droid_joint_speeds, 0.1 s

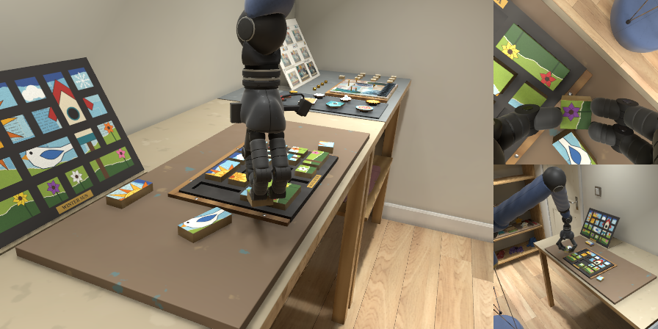R joints -14 123 -9 125 -49 18 34, 510 -551 873, -2 10 -99, -14 98 10, 29, tips 0 -26 159, 15 25 160, -15 25 160. Torso joints 591. Base. Camera 594 104 1190, -8 -92 -38, -100 8 3

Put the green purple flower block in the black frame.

[0.45, 0.10, -0.72, -0.13, 0.17, 0.21, -1.72, 0.90, 0.000, 0.000, 0.000, 0.000, 0.000, 0.000, 0.000, 0.000, 0.000, -0.021, 0.000, 0.000, 0.00]
